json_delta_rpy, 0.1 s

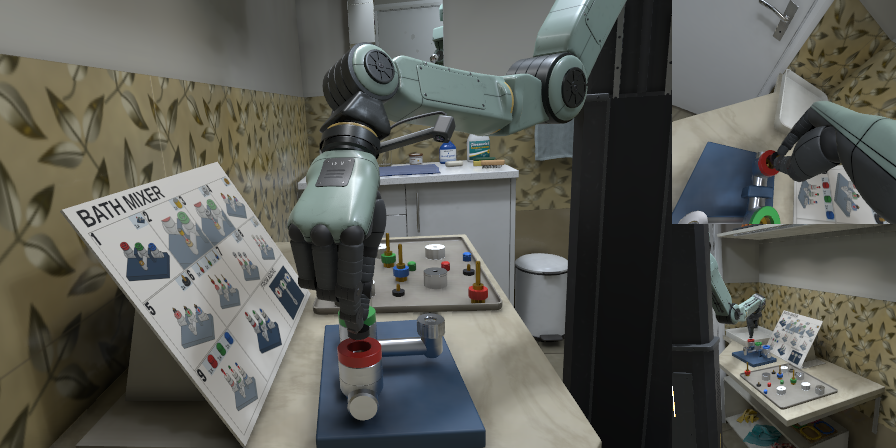R 750 -138 137, -1 0 -100, 95 32 -1, 0, tips 19 47 148, 22 68 149, 8 54 76, -14 52 67. Base. Camera 1104 140 337, -75 -62 -23, -63 78 -7

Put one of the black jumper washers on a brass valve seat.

{"arm": {"position": {"x": -0.2, "y": -0.5, "z": -0.4}, "rotation": {"roll": 0.1, "pitch": -0.2, "yaw": 0.0}}}
